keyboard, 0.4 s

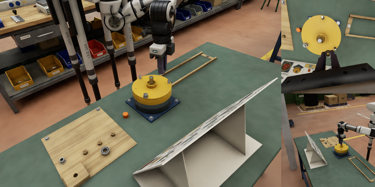R 54 416 657, 1 100 0, 50 0 86, 16. Base. Camera 591, -5 63 78, 100 8 0

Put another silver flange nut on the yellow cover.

> d22 f17 w14 q13 x9
